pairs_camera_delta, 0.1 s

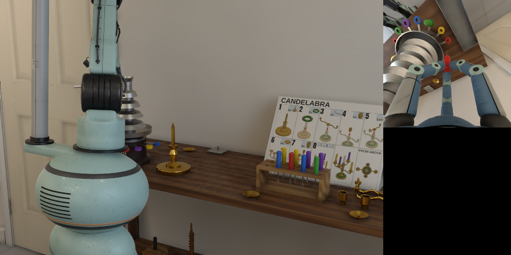R -329 -148 2124, 0 97 23, 8 -23 97, 10, tips 0 -13 145, 12 7 145, -11 6 145. Base. Camera 626, 0 -97 -24

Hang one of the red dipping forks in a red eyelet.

position x=-15 y=+37 z=+7 rotation rx=+0.0 ry=+0.7 rz=+0.4 grip=-10 thumb thumb_x=+0 thumb_y=+12 thumb_z=-6 index index_x=-17 index_y=-9 index_z=-10 middle middle_x=+14 middle_y=-8 middle_z=-8
